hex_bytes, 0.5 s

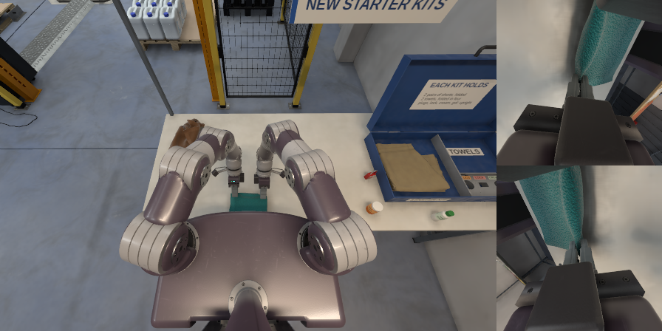R 73 929 324, 0 85 -53, 1 53 85, 9. L -65 930 333, 0 85 -52, 0 -52 -85, 6. Base. Head 0 62. Camera 1761, 0 88 47, 100 0 0

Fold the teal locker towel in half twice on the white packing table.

8048277E0800800800EFB7F67E37D880080780CF43800800800800800
